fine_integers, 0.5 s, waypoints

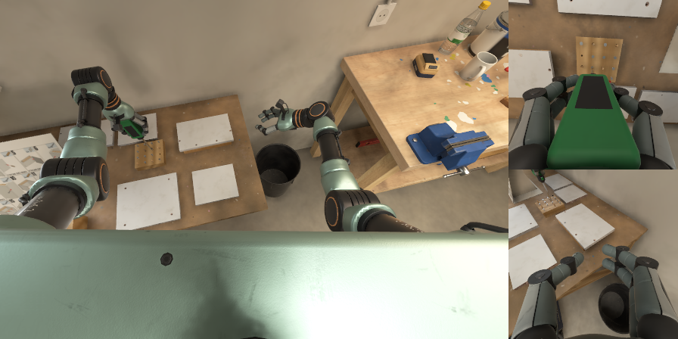R 620 -21 176, 32 77 -55, 93 -38 0, 26, tips 0 -22 146, 12 21 146, -12 21 147. L 578 452 168, -1 0 -100, -24 97 0, 35, tips 0 26 145, 12 -27 146, -12 -26 146. Base. Camera 116 2 830, 42 0 -91, 1 -100 0
61951,-2147,17636,-19718,-13267,-10716,2605,0,-2238,14562,1151,2069,14629,-1151,2084,14657,57791,45212,16777,3747,-31041,41,3489,0,2569,14466,1151,-2656,14610,-1152,-2603,14614,0,0,0

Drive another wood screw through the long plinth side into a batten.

61935,-2156,17650,-19704,-13261,-10736,2616,0,-2164,14505,1152,2063,14621,-1152,2075,14649,57758,45150,16609,1104,-31224,45,2019,0,-1641,12057,1151,736,13286,-1151,941,13078,5,-10,-1
